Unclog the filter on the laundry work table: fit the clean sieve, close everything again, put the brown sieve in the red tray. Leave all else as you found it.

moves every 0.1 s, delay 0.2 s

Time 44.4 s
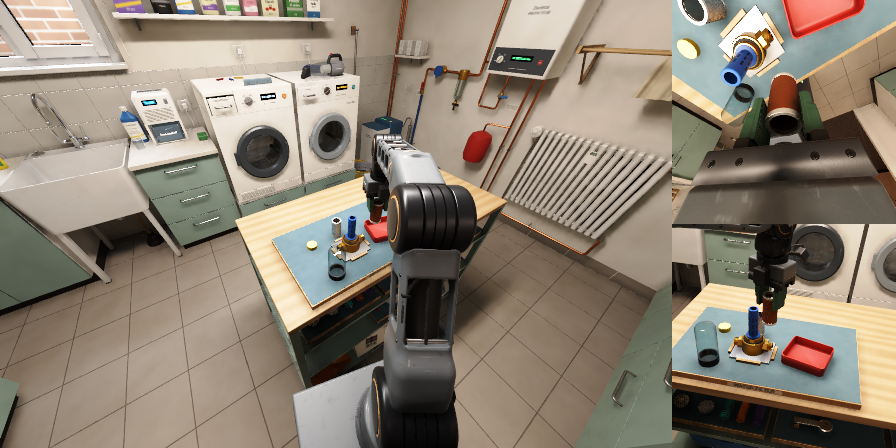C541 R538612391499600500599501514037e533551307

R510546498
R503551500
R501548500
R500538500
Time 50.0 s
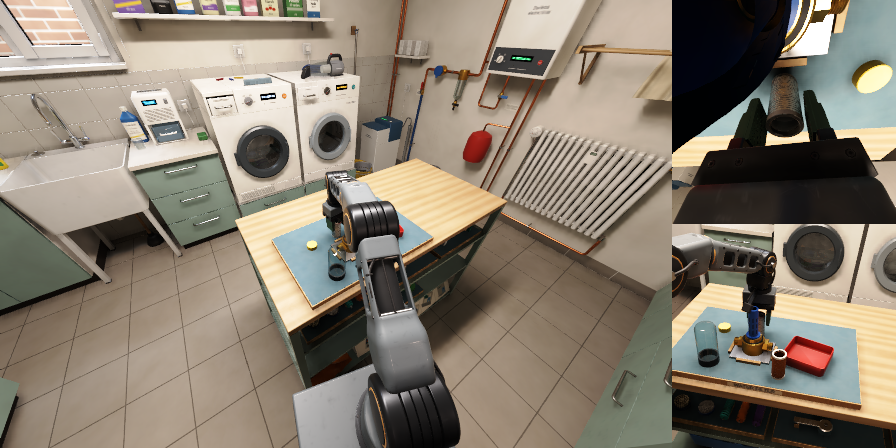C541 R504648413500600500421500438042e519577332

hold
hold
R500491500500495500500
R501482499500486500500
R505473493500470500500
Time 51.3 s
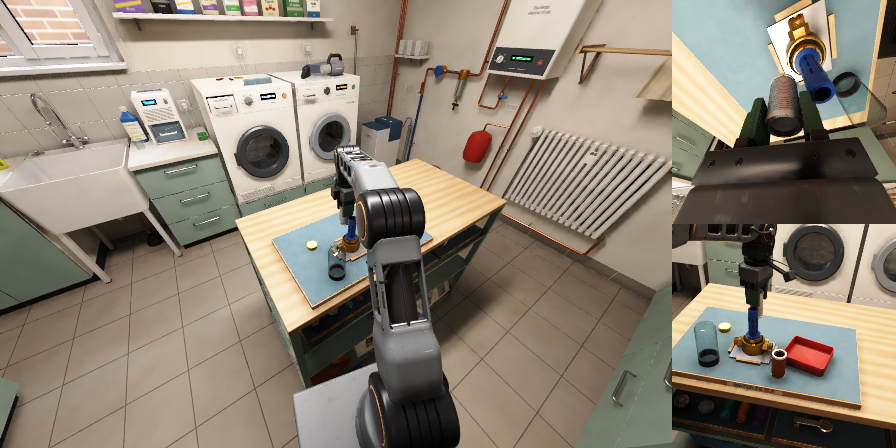C541 R512621402500600500545500411037e524561320

R511474486500448499500
R510482488499458499500
R507491492499471499500
R502498497499485499500
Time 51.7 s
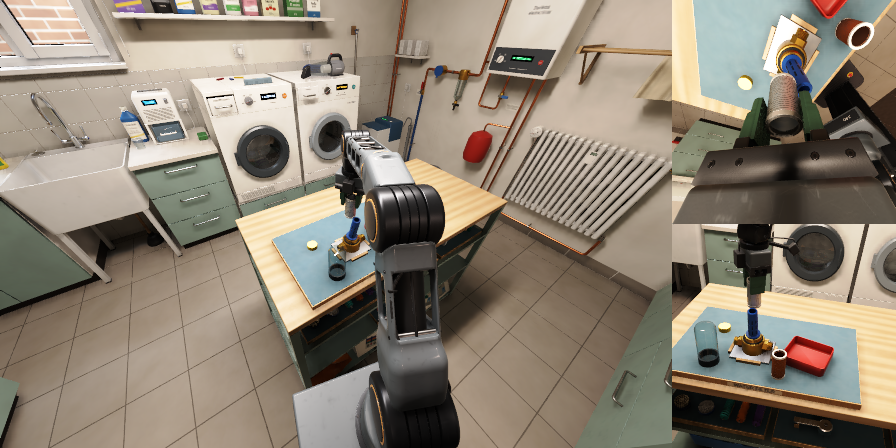C541 R516608396499600501595501469037e526555312

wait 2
R500500500500500500500
hold
R501504500
R501508500
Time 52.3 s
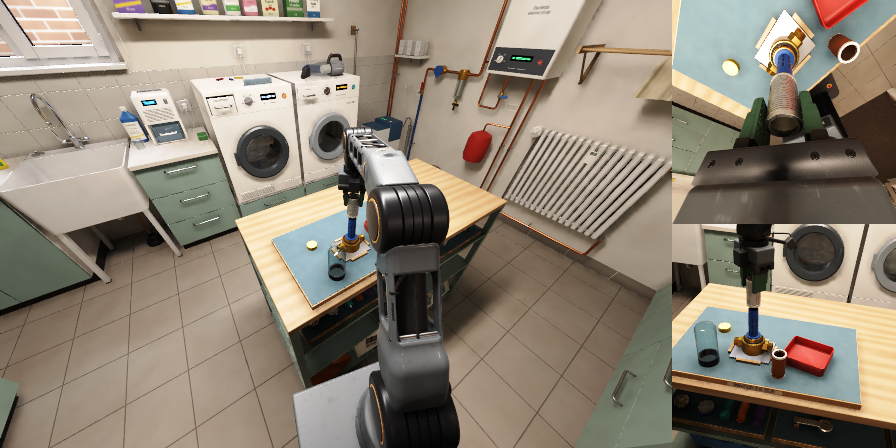C541 R517607395500600500599500488037e527554311

R501508500
R500506500
R500505500
R500505500
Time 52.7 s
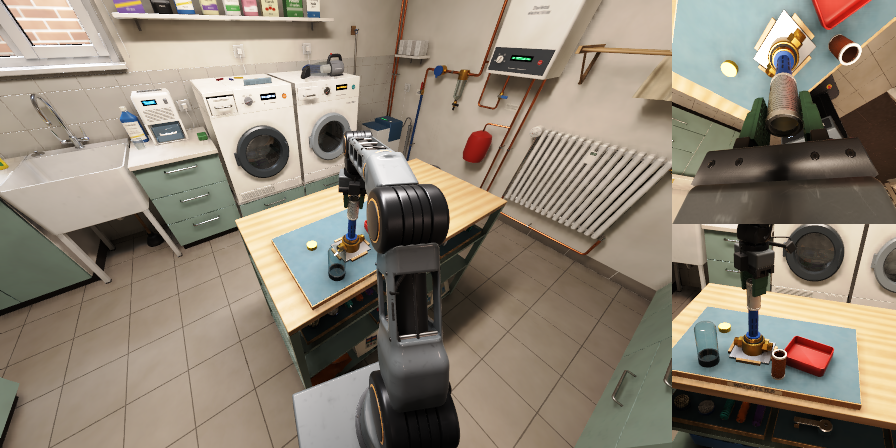C541 R517610395500600500599500488037e527554311

R500503500
hold
hold
R500509500
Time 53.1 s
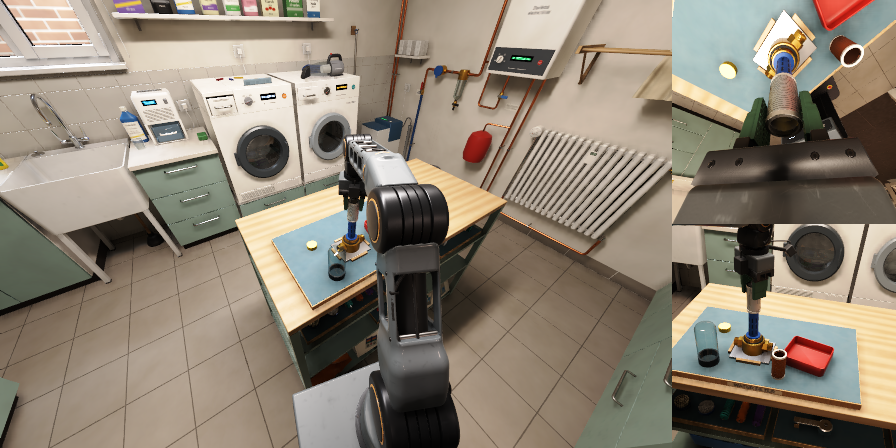C541 R517612395500600500599500488037e527554311

R500520500
R500528501
R500531500
R500531500
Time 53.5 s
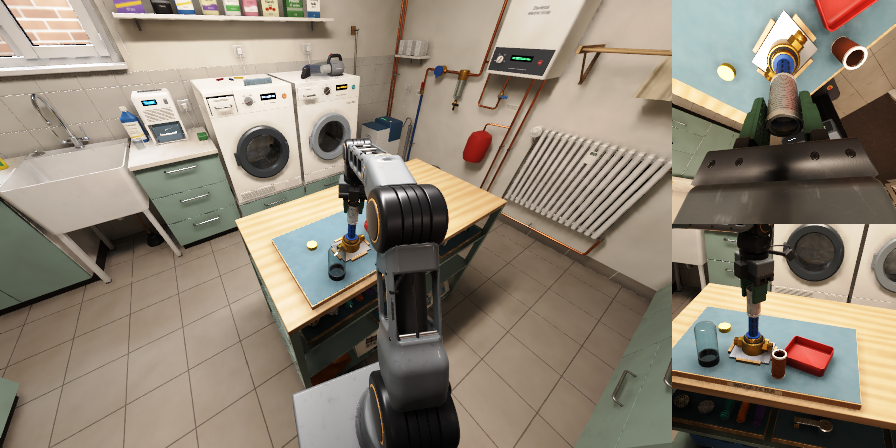C541 R517616395500600500599500488037e527554311

R500528500
R500519500
R500511500500500500515
R500504500
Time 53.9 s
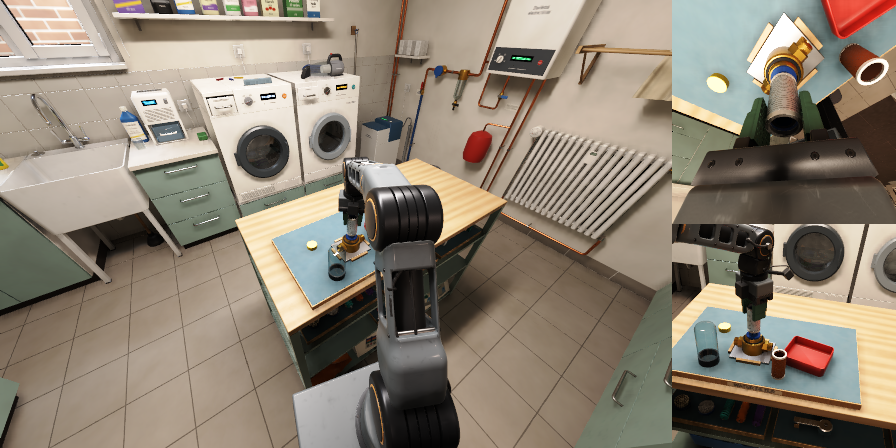C541 R517629395500600500599500488037e526556314

hold
hold
hold
hold
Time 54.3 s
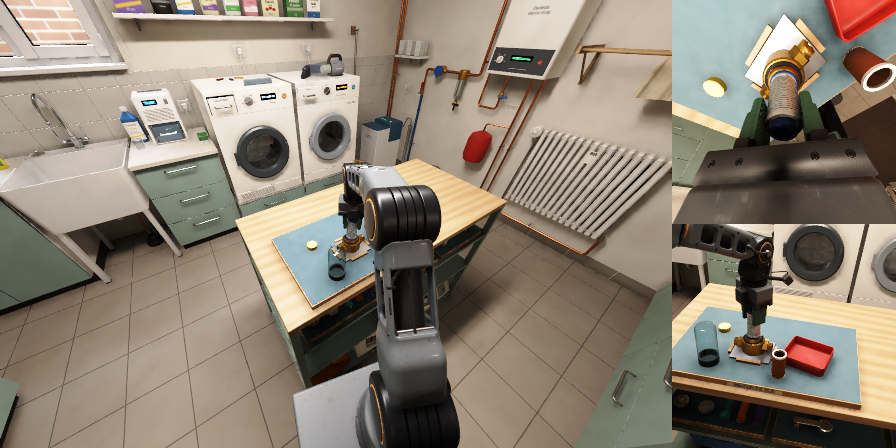C541 R517632395500600500599500488041e526556315

hold
hold
R500490500500499500500
R500478500500497500500
R500464500501494500500
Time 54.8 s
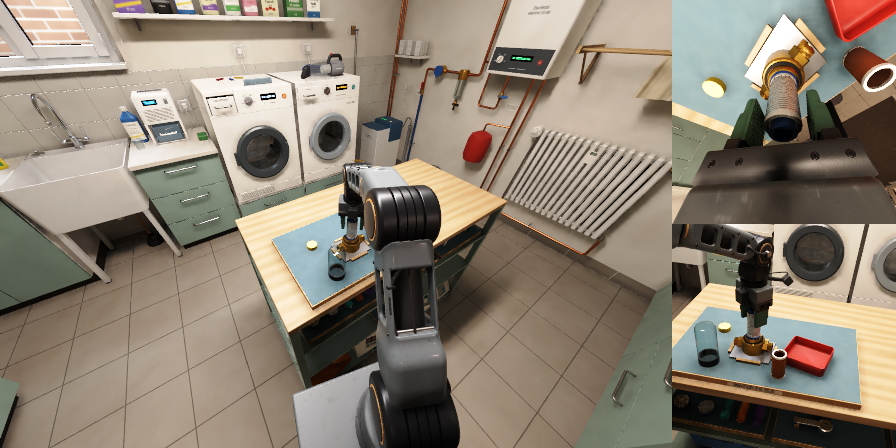C541 R517632395500600500599500488052e526557315

R496458500500490500500
R480471501500487500500
R462493501500487500500
R452508502500487500500
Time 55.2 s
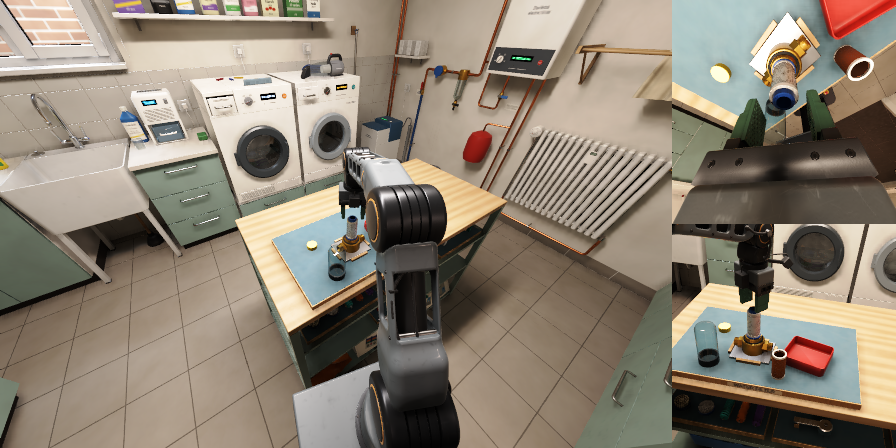C541 R517618395500600500600500497052e526554312

R449515501500488500500
R449518501500488500500
R452520502500489500500
R462529501500488501500
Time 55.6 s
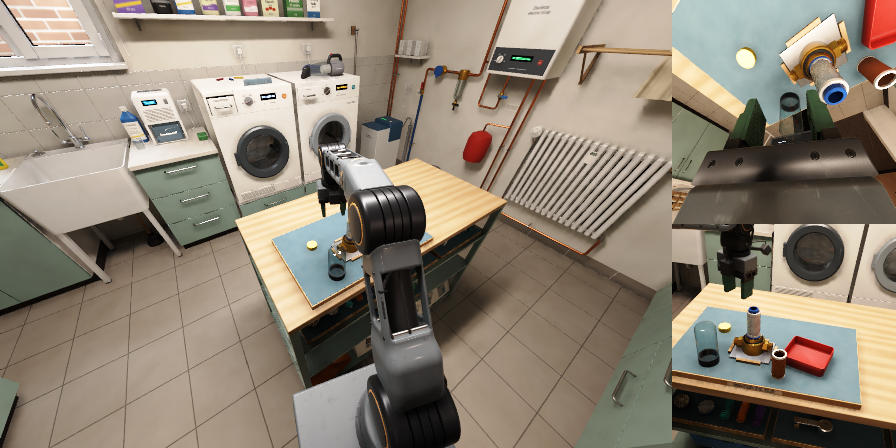C541 R498619395500600500599500517052e519557314

R474540501500488501500
R488548501500488500500
R496549500500489500500
R500540500500491501500
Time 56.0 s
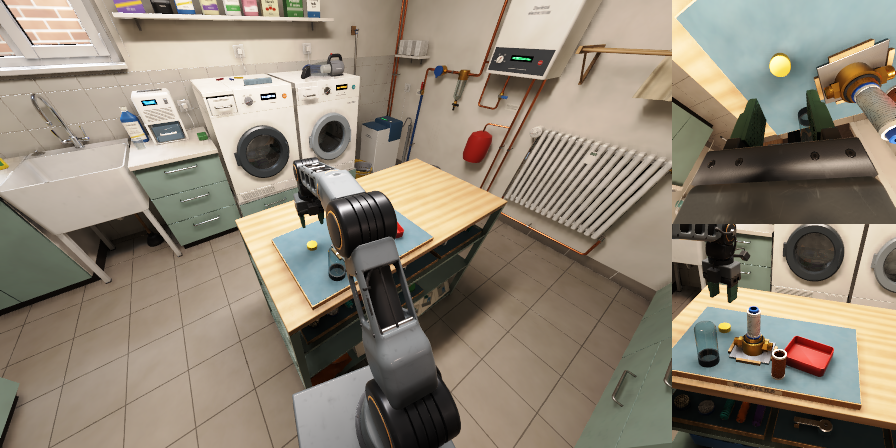C541 R481632396500600500594500534052e511564319

R501526500500494501500
R501513500
hold
hold
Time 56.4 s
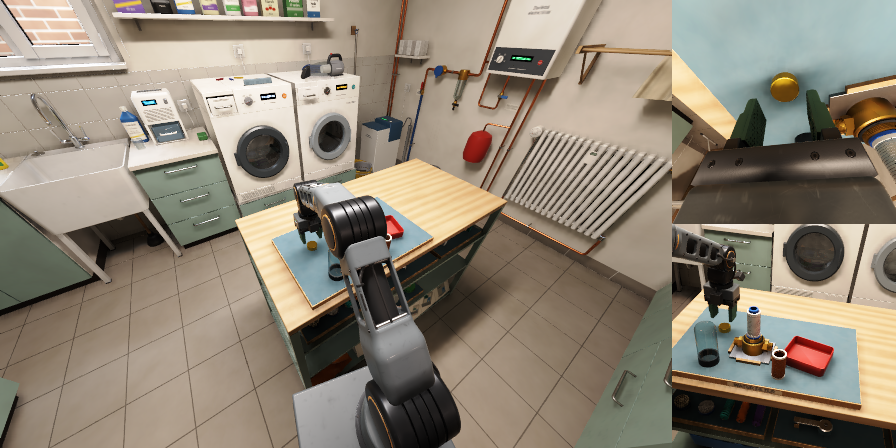C541 R480649396500600499588500547052e509568323

hold
R500509500
R501519500
R501524500
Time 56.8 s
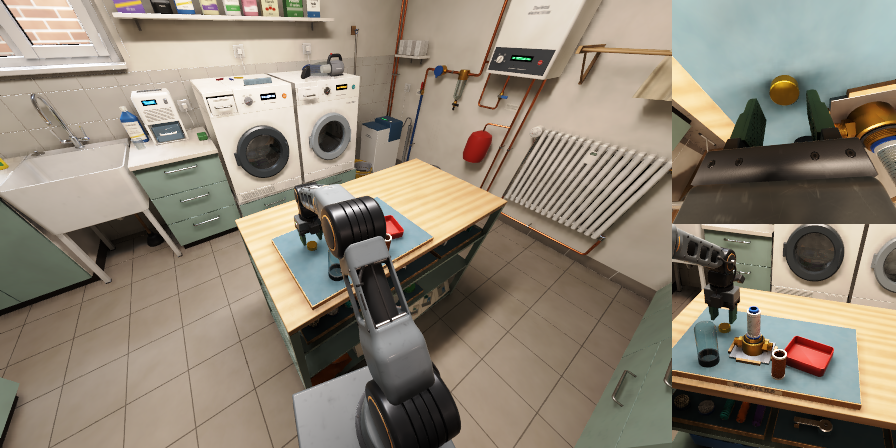C541 R480650396500600500588500547052e509569323

R500521500
R500512500
R500504500
hold
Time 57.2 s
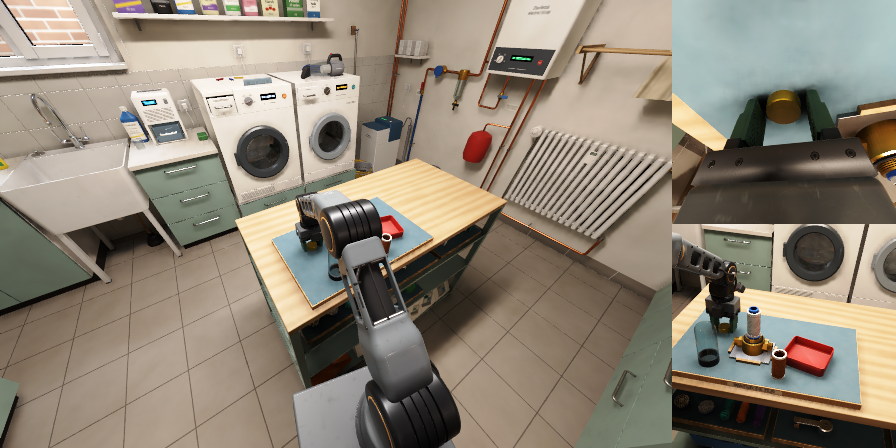C541 R480660396500600499588501547052e508572325

R500500500501500500478
hold
hold
hold
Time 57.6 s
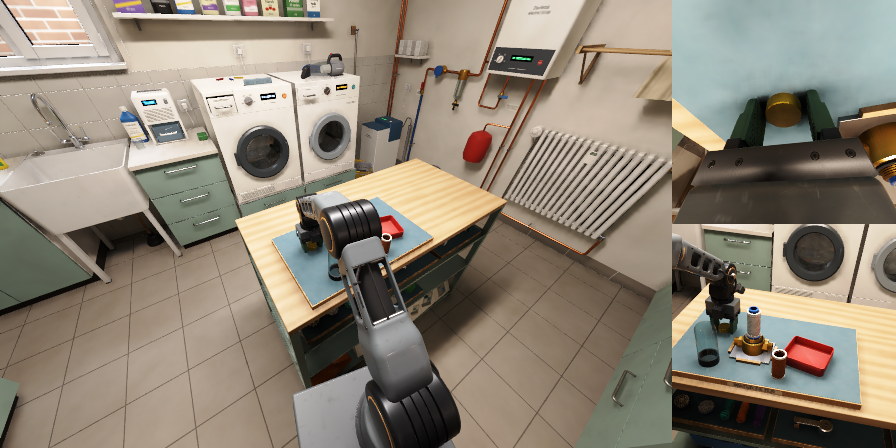C541 R480660396500600500588500547052e508572325

hold
hold
hold
hold
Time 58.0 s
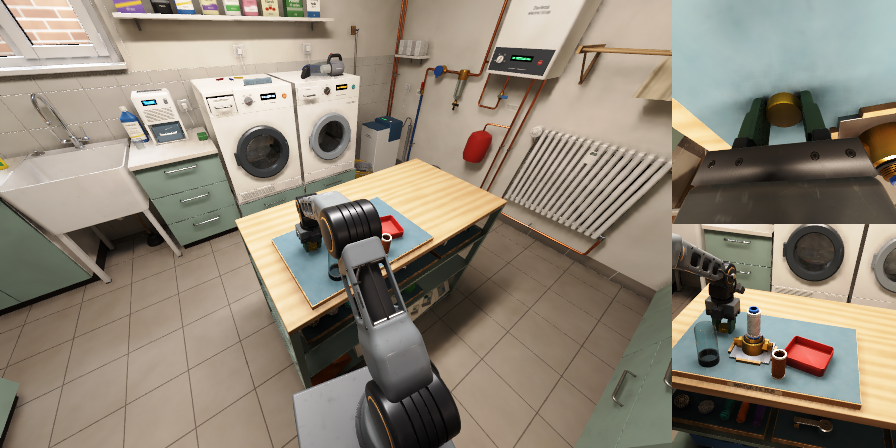C541 R480660396500600500588500547039e508572325

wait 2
R500489500499501500500
R500477500499503500500
R500463500500507500500
R501453500500510500500
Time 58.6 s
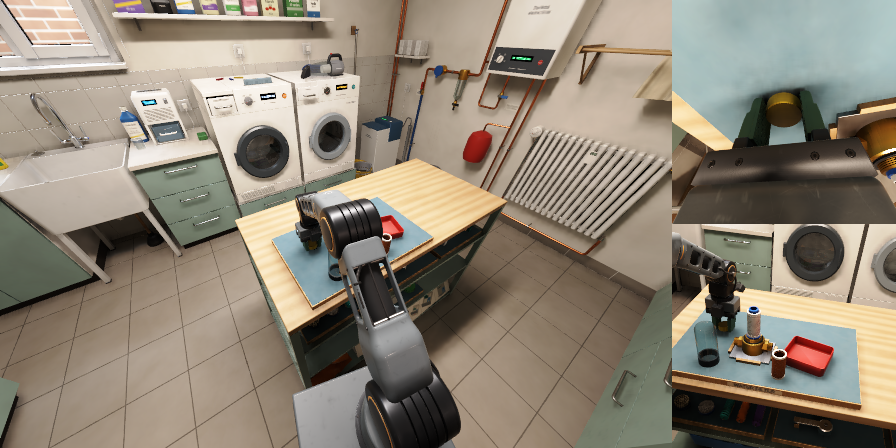C541 R480658396500600500589500546039e509571325

R503447500500513500500
R507448499500514500500
R519453499500515499500
R531460499500516499500
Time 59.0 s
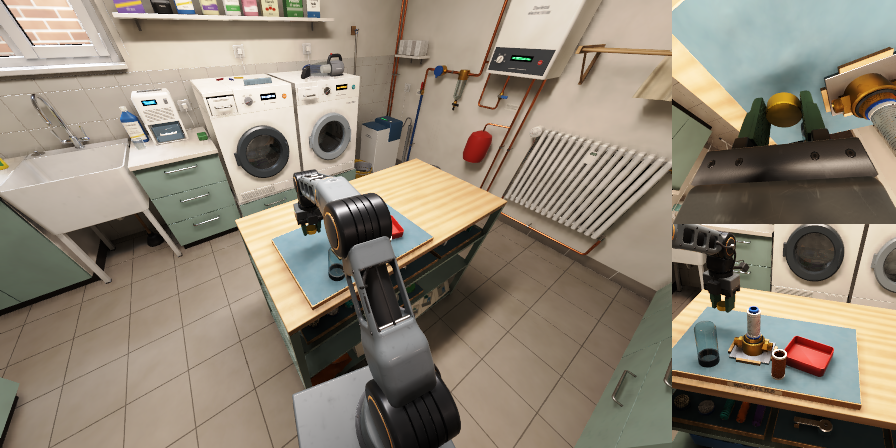C541 R481636396500600500595500530039e511565320

R542472499499515500500
R549482499499514500500
R552489499500513500500
R550494498500513500500
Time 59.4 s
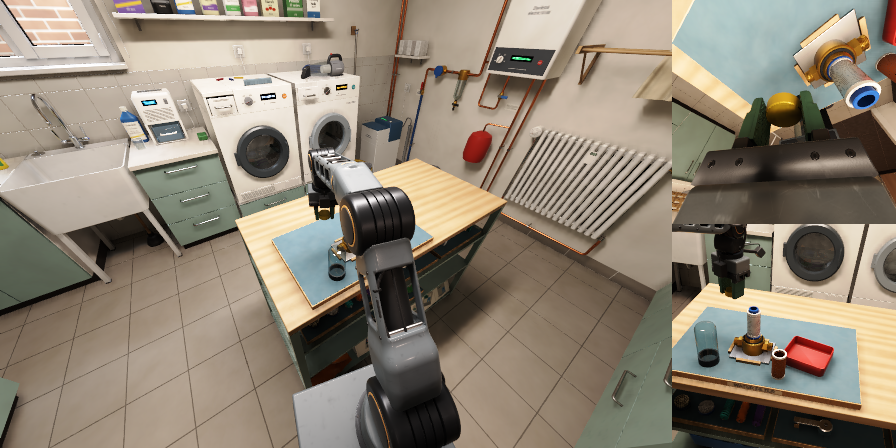C541 R496621396500600500600500508039e517559315

R540499498500511500500
R526502499500507499500
R512502500500504499500
hold
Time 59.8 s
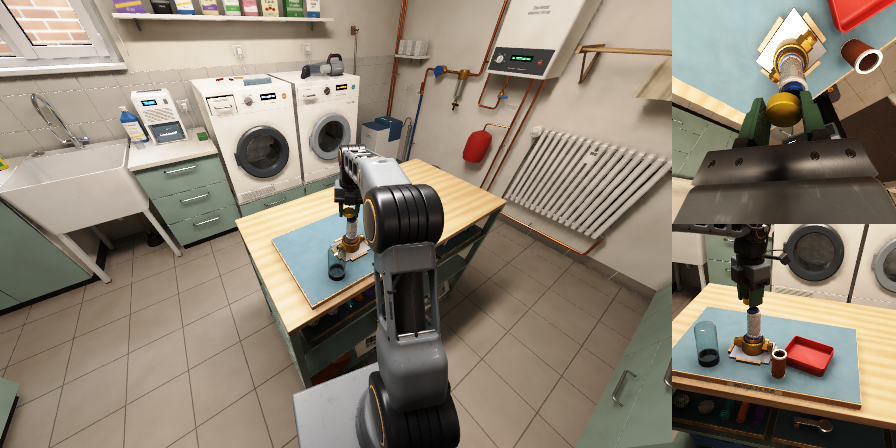C541 R515619395499600500600501490039e525555312

hold
hold
R500505500
R500509500
R500509500
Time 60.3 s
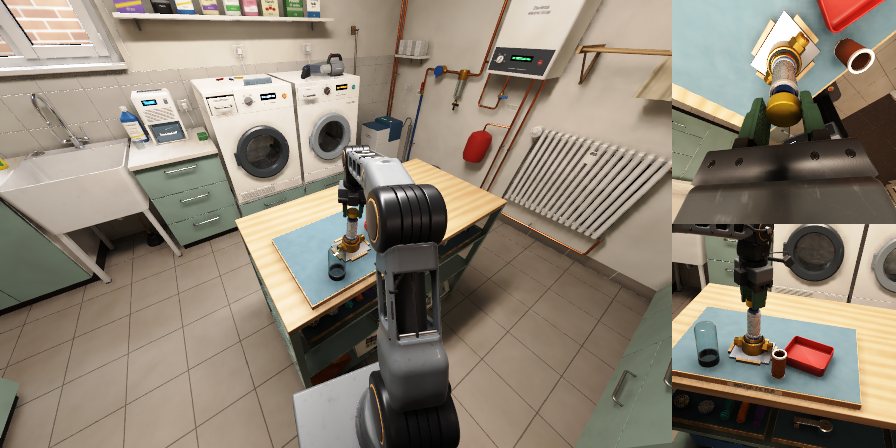C541 R517619395500600500599500488039e527554311

R499507500
R500507500
R500507500
R500509499
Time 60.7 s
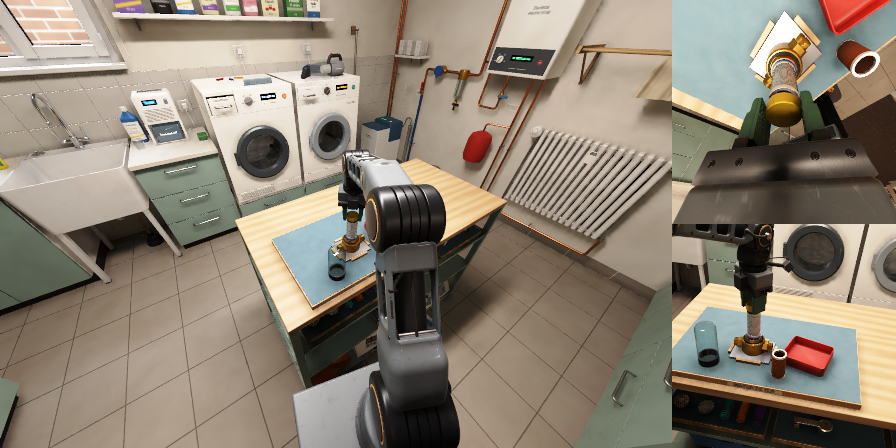C541 R517623395500600500599500488039e526555312

R500507500
R500509500
R500511500
hold
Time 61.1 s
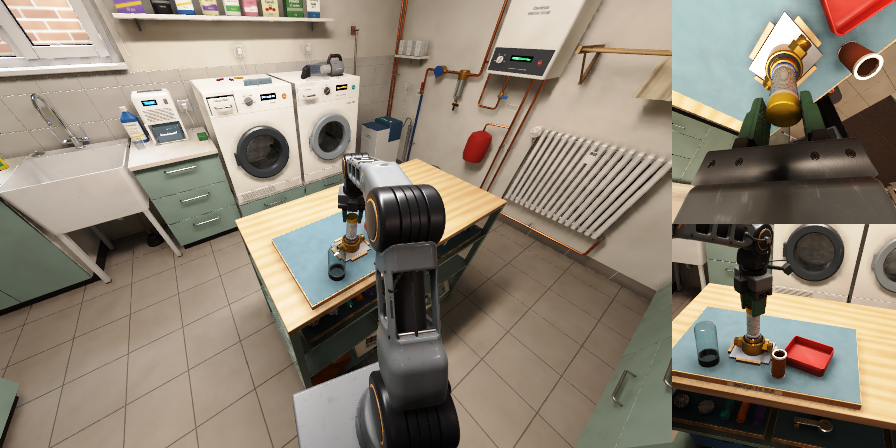C541 R517624395500600501599500488039e526555313

R500510500
R500504500
R500499500
R500495500
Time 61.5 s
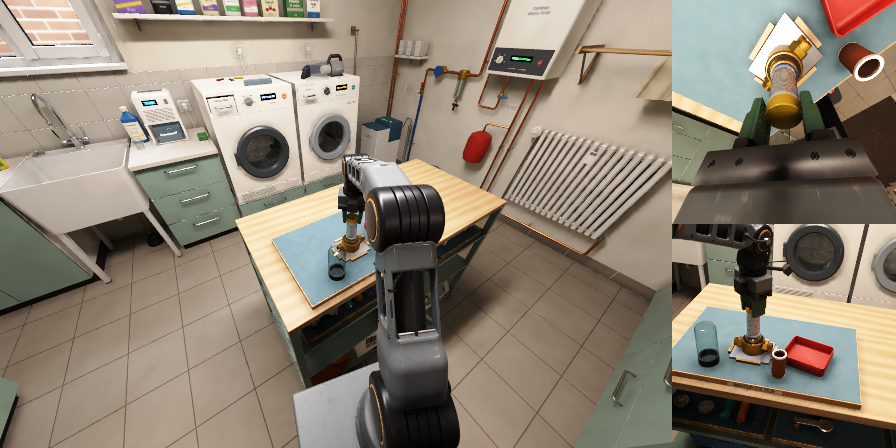C541 R517625395500600501599500488039e526555313

R500492500
hold
hold
hold
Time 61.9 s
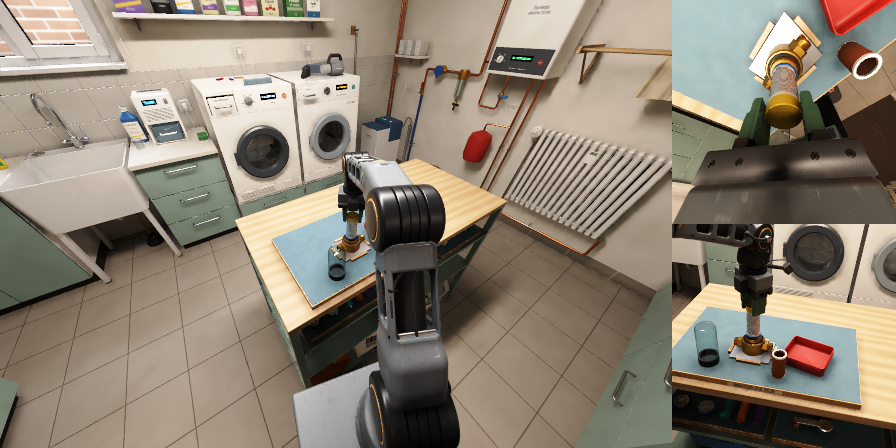C541 R517623395500600500599500488039e526555312

R500502500
R500505500500500500513
R500505500
hold
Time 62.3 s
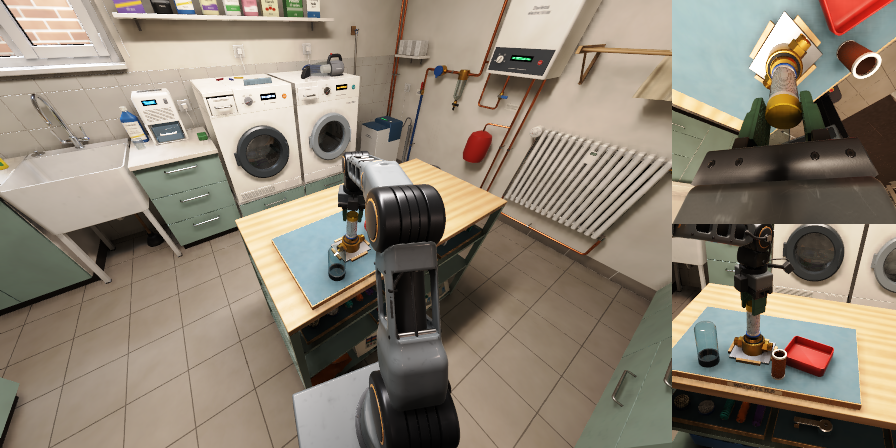C541 R517624395500600500599500488039e526555312

hold
hold
hold
hold
hold
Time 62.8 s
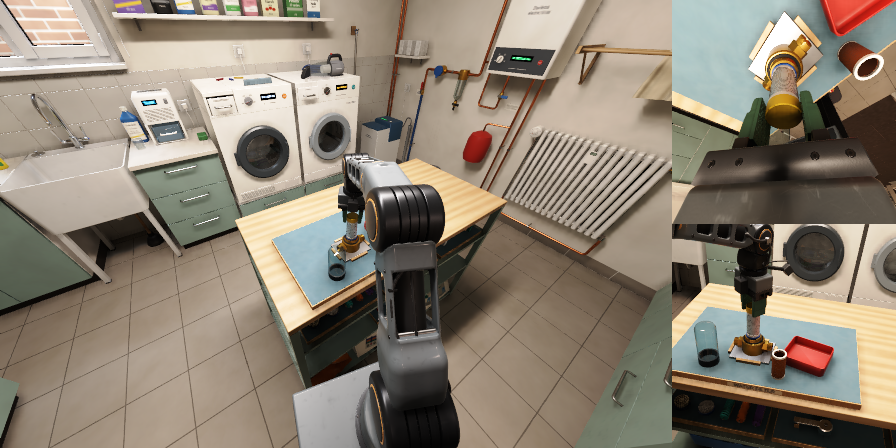C541 R517625395500600500599500488039e526555312

hold
hold
R500492500500497500500
R499485498500493500520
R496480491500480500500
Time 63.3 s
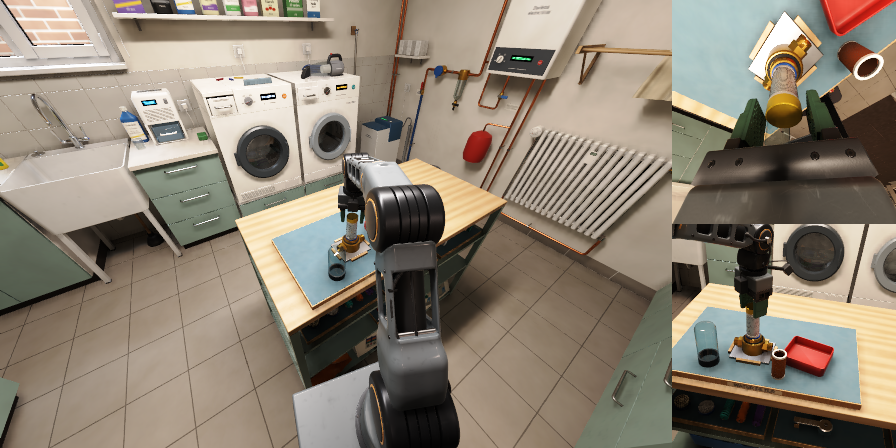C541 R517625395500600500599500488052e526555313

R493481483500465500500
R488488472500458500500
R484497463500456500500
R482502459500456500500
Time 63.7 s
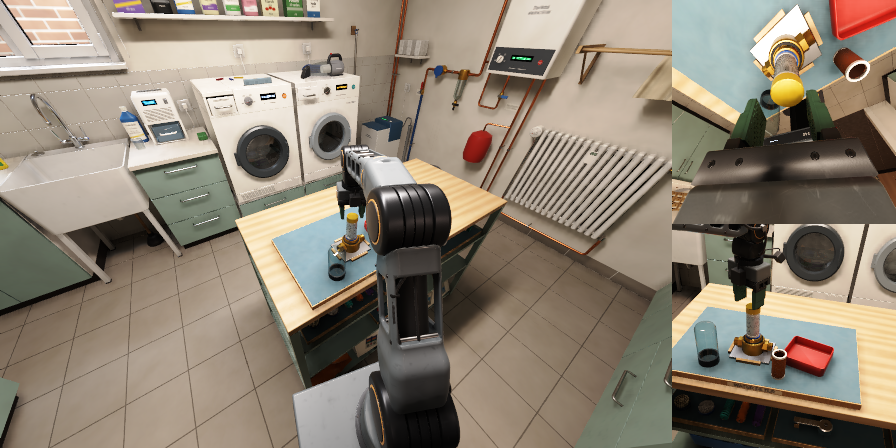C541 R515617391500600500598500518055e526552308

R482505459500456500500
R484510463499457500500
R486513469499459500500
R491514480500468500500
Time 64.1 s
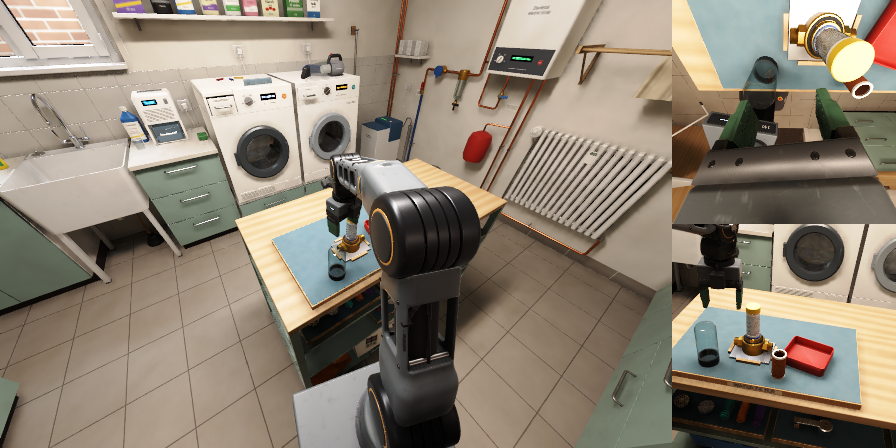C541 R508617374500600501566500575072e526545294

R496513490500479500500
R499508497500490500500
hold
R500500500500500500500
